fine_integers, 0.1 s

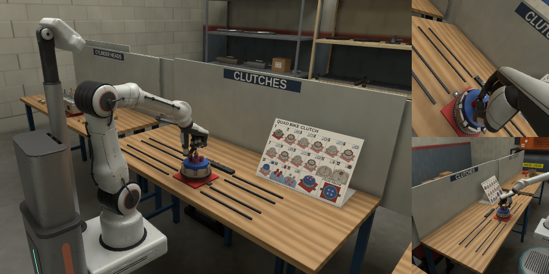R 508 157 121, 2 1 -100, 93 37 2, 0, tips 24 51 154, 26 80 157, 9 64 89, -15 61 80, -31 59 72. Base. Camera -380 -932 755, 62 69 -36, 75 -66 2
50818,15710,12050,17536,25920,332,0,2426,5147,15370,2578,8021,15662,883,6360,8901,-1468,6091,7951,-3115,5920,7240,0,0,0

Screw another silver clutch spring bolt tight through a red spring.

50747,15670,11805,17534,25919,343,0,2626,6847,14570,2878,6321,14762,883,6321,8924,-1467,6090,8051,-3036,5890,7302,4,15,3
